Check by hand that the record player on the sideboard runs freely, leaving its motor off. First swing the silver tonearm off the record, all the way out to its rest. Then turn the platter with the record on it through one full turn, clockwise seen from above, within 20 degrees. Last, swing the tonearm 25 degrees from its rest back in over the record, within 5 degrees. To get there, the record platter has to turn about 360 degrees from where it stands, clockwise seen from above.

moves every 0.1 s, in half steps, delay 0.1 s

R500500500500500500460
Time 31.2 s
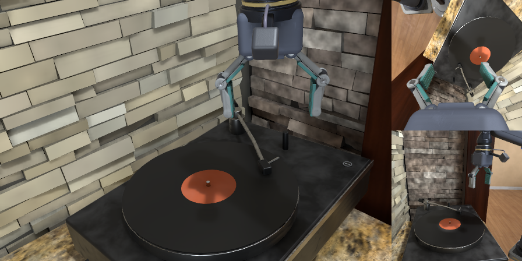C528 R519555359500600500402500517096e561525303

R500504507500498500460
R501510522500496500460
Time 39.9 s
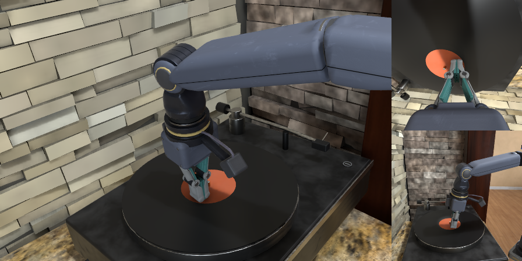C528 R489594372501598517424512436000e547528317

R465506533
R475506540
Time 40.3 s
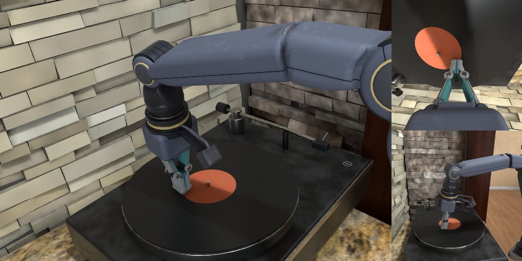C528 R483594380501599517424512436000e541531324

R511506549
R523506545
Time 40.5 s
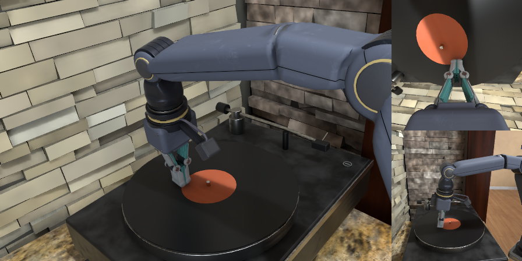C528 R484594385501599517424512436000e540532327

R533506538
R541506529
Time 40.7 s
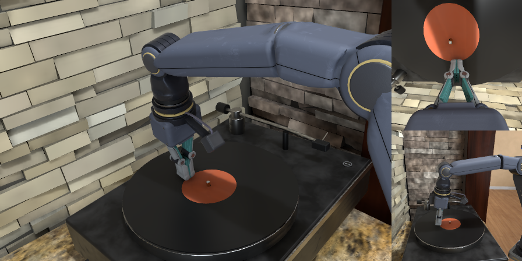C528 R487594389501599517424512436000e541533328

R549506519
R552506507
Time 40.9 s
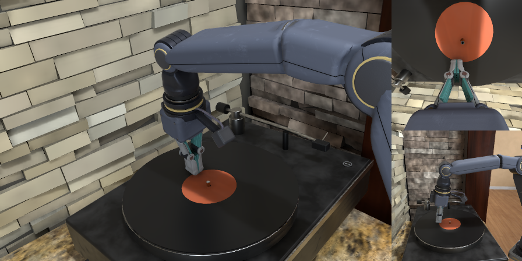C528 R492594392501598517424512436000e543532328

R549506496
R544506485
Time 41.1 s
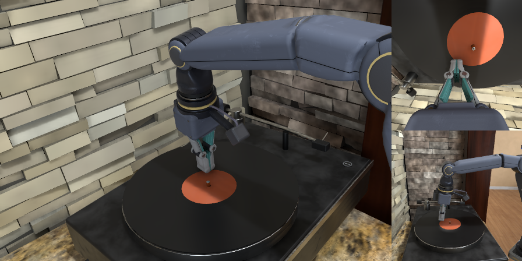C528 R497594391501598517424512436000e546531325

R536506478
R528506477
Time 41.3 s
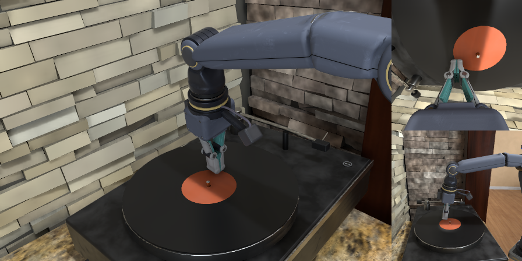C528 R501594389501598517424512436000e548529322

R517506480
R512506486
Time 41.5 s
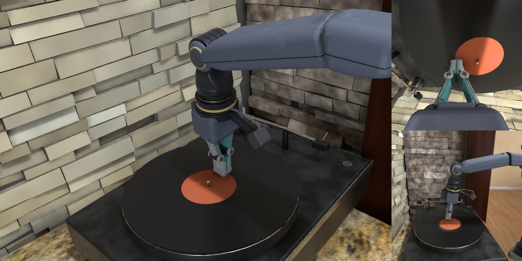C528 R503594387501598517424512436000e550528320

R507506492
R505504496
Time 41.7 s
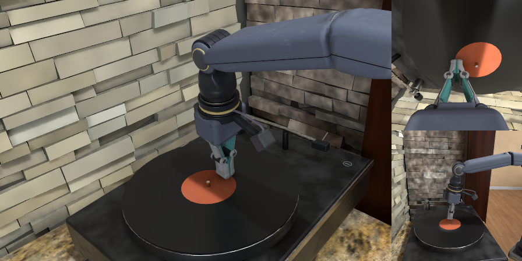C528 R503594386501598517424512436000e550528319

hold
hold
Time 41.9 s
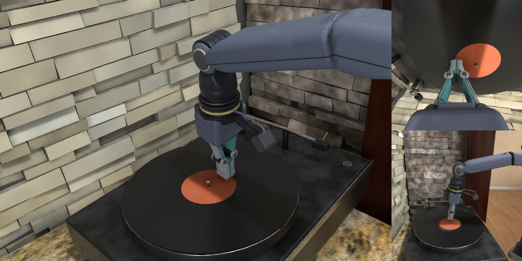C528 R503594386501598517424512436000e550528319

hold
R504492502
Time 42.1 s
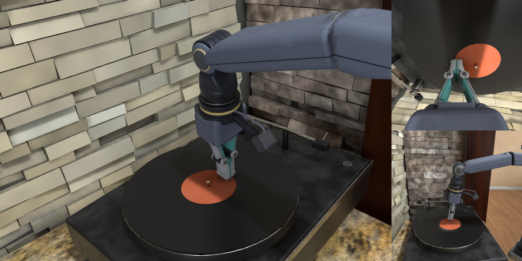C528 R503594386501598517424512436000e550528319

R508478504499500498530
R523458515497500500500
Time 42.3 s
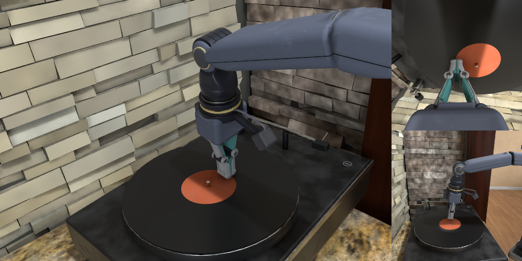C528 R504592386501599517424512436000e551528319

R543446525496500501500
R564454537493500500500
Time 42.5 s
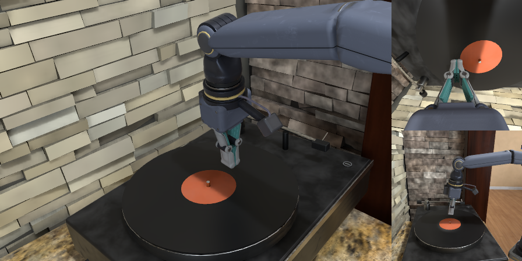C528 R509586389501599515424511435002e552528319

R580470548490500500500
R586486554488500501500
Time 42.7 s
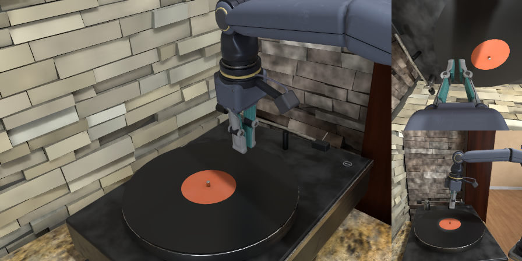C528 R517582394501599512424508435017e553528321

R589498554488500501500
R588508552490500500500
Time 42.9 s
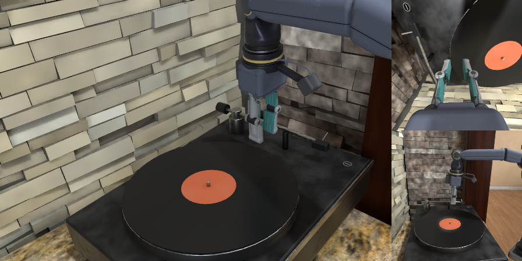C528 R527582400500600507424505435030e554529326

R583514549490500500500
R563514538492500499500e501516539
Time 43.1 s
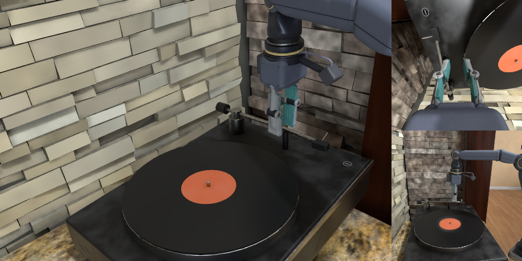C528 R536583405500600503424502435030e555531331

R540512525494500499500
R517508510
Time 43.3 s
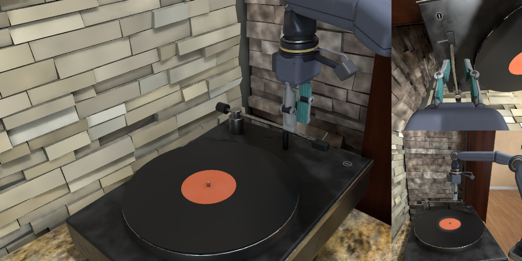C528 R541585408500600500424500434030e555533334

R505504504
hold
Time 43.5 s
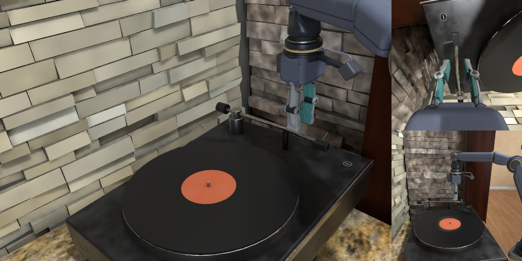C528 R542585408500600500424500434030e555533335

hold
R500518500
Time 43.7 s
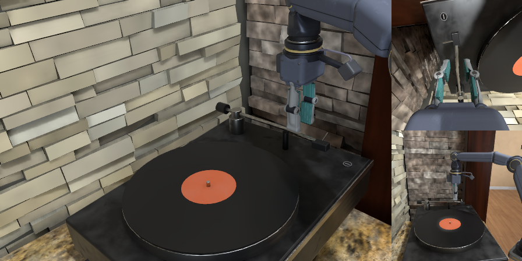C528 R542585409500600500424500435030e555533335

R500536500500500500478
R500536500
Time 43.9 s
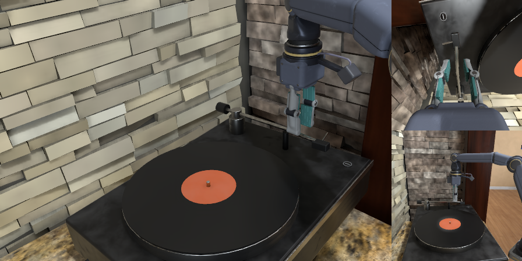C528 R542589409500600500424500434030e555533335

R500526500
hold
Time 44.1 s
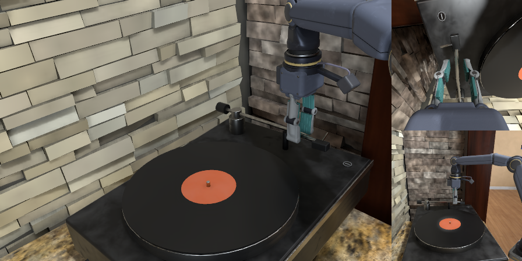C528 R542592409500600500424500434028e555533335

hold
R500500500
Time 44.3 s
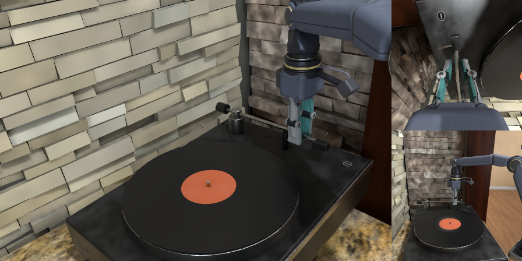C528 R542593409500600500424500434013e555533335

hold
hold
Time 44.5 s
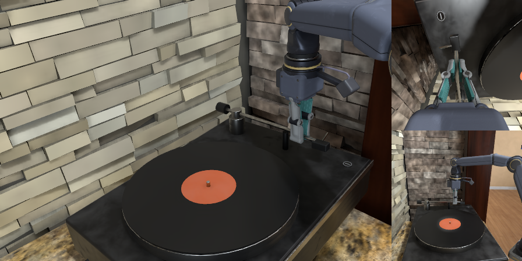C528 R542593408500600500424500435007e555533335

R501500502500500500497
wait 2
R495500496500504500507
R486500488500512500500
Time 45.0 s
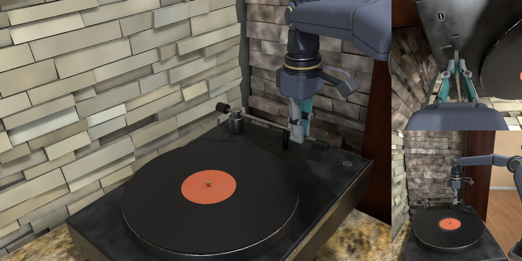C528 R541593408500600500424500435007e555533334

R473500480500522500500
R464500474500530500500
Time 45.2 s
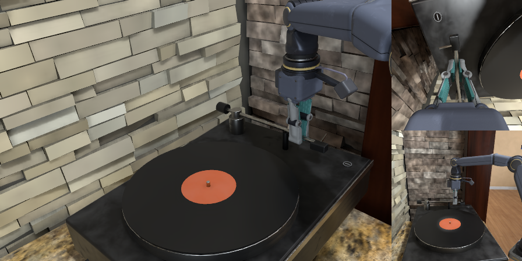C528 R540593407500600500420500440007e554532333

R458500473498532501500
R458500476498532501500
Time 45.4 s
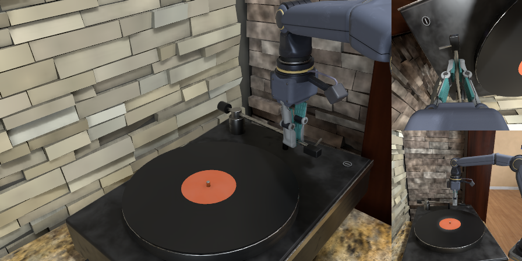C528 R535593404500600500413501450007e553531331

R459500481498530501500
R464500484500526500500
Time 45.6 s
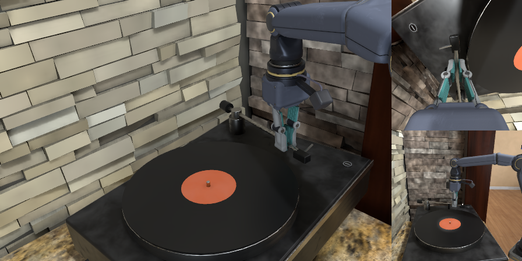C528 R531593401500600500408500461007e552531329

R474500492501518502500
R485500496500510503500
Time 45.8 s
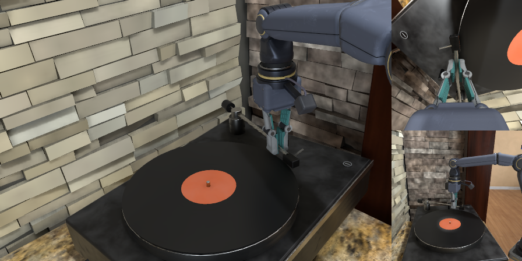C528 R527593400501600500405501470007e551531329

R493500498
R497500500
